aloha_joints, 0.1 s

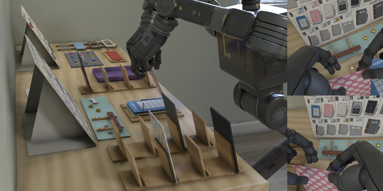R joints 146 21 -123 115 -83 34 -59, 450 58 188, -15 66 -74, 93 -15 -33, 0, tips 16 41 124, 24 51 125, 7 51 125, -10 41 57, -22 41 52. L joints 123 49 -94 113 98 -74 75, 459 120 185, -29 -34 -89, -95 -2 31, 34, tips 15 -21 124, 24 -71 125, 6 -71 126, -10 -41 62, -21 -39 57. Torso joints 190. Base. Camera 825 1295 531, -27 -90 -33, -96 29 0
[2.143, 0.860, -1.646, 1.964, 1.715, -1.291, 1.312, 0.36, 0.015, -0.021, 0.124, 0.024, -0.071, 0.125, 0.006, -0.071, 0.126, -0.010, -0.041, 0.062, -0.021, -0.039, 0.057, 2.543, 0.375, -2.148, 2.009, -1.453, 0.589, -1.022, 0.00, 0.016, 0.041, 0.124, 0.024, 0.051, 0.125, 0.007, 0.051, 0.125, -0.010, 0.041, 0.057, -0.022, 0.041, 0.052, 0.190, 0.000, 0.000, 0.000]

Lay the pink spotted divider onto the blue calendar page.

[2.142, 0.859, -1.647, 1.963, 1.715, -1.291, 1.312, 0.35, 0.015, -0.022, 0.124, 0.024, -0.071, 0.125, 0.006, -0.071, 0.126, -0.010, -0.041, 0.064, -0.021, -0.039, 0.059, 2.482, 0.424, -2.124, 1.970, -1.334, 0.636, -1.164, 0.00, 0.020, 0.076, 0.103, 0.017, 0.031, 0.115, 0.004, 0.032, 0.114, -0.010, 0.042, 0.056, -0.022, 0.042, 0.051, 0.190, 0.000, 0.000, 0.000]
